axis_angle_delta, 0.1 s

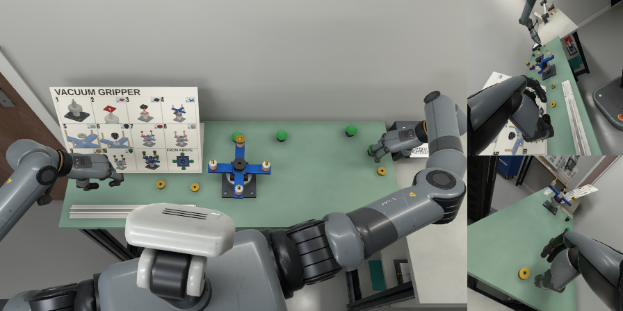R 346 -645 80, 1 0 -100, 29 96 0, 38, tips 17 19 123, 26 74 124, 6 74 125, -13 40 67. L 417 183 207, -1 0 -100, -9 100 0, 13, tips 17 -26 108, 26 -67 109, 6 -44 75, -13 -41 66. Camera -40 -46 1141, 43 -12 -89, -26 -97 0

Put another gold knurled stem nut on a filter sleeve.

right position: -1.7 -0.4 -2.4; rotation: -0.15 0.21 0.97 2.2; gripper: 3.8; thumb: 0.0 0.0 0.0; index: 0.0 -0.1 0.0; middle: 0.0 0.0 0.0; ring: 0.0 0.0 0.0
left position: 0.0 0.0 0.0; thumb: 0.0 0.0 0.0; index: 0.0 0.0 0.0; middle: 0.0 0.0 -0.1; ring: 0.0 0.0 0.0
